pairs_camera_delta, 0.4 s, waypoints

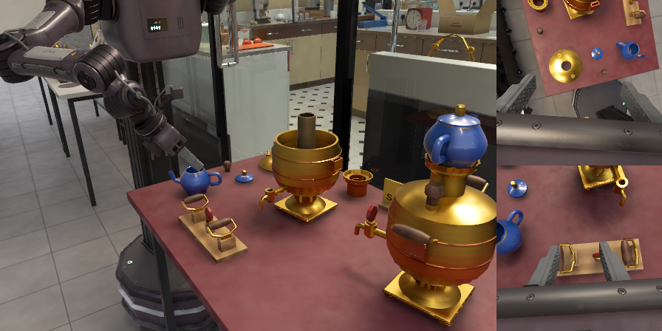R -130 -10 921, 56 59 59, 51 32 -80, 50. L 85 -449 1207, 3 100 -4, -97 2 -25, 110. Base. Camera 540, -4 -92 -40

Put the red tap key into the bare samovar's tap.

R: position x=+10 y=+96 z=-5 rotation rx=-0.7 ry=-1.3 rz=+1.8 | L: position x=+0 y=+0 z=+0
